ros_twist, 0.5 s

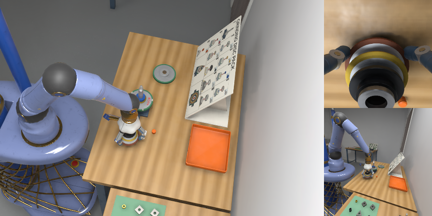R 399 73 31, -1 0 -100, 50 87 0, 81, tips 0 -50 147, 42 23 146, -42 23 147. Base. Camera 559 -595 1402, -3 52 -86, 98 19 8

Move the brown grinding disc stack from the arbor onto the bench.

twist: {linear: {x: 0.000, y: 0.000, z: -0.021}, angular: {x: 0.00, y: 0.00, z: 0.00}}
gripper: {position: 0.085}
thumb: {thumb_x: 0.000, thumb_y: -0.029, thumb_z: 0.003}
index: {index_x: 0.049, index_y: 0.023, index_z: 0.011}
middle: {middle_x: -0.049, middle_y: 0.023, middle_z: 0.010}
cmd_vel: {linear: {x: 0.000, y: 0.000}, angular: {z: 0.000}}
